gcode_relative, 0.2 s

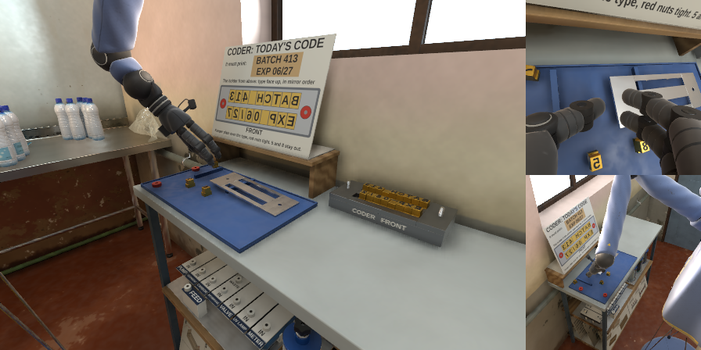R 655 74 89, 52 -35 -78, -14 -94 32, 19, tips 0 -22 176, 15 20 178, -15 20 178. Base. Camera 313 -606 320, 58 73 -36, 78 -63 -2

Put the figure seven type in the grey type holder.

G91 G1 X1.7 Y24.9 Z-0.6 A-0.5 B-1.8 C11.7 S18.2
